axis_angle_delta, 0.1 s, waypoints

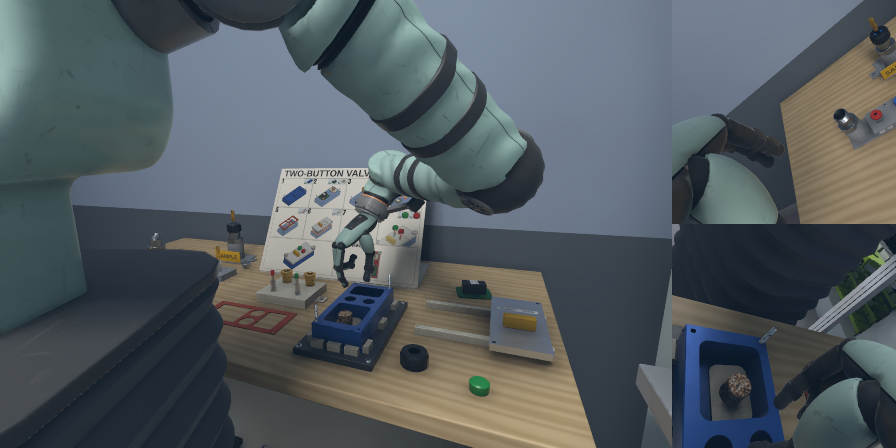R 352 -287 91, -5 -9 -99, -49 87 -5, 18, tips 13 18 104, 13 61 106, 6 37 62. L 429 361 328, 0 0 -100, -100 0 0, 81, tips 13 10 103, 18 -89 104, 3 -90 105. Base. Camera -255 -321 321, 97 11 -21, 10 -99 -3

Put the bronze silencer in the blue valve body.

right position: -0.5 0.2 -0.1; rotation: 0.12 -0.01 0.99 4.6; gripper: 1.7; thumb: 0.0 0.0 0.0; index: 0.0 -0.1 0.0; middle: 0.0 0.0 0.0
left position: 0.0 0.0 0.0; rotation: 0.01 -1.00 -0.08 0.1
base: 0.0 0.0 0.0
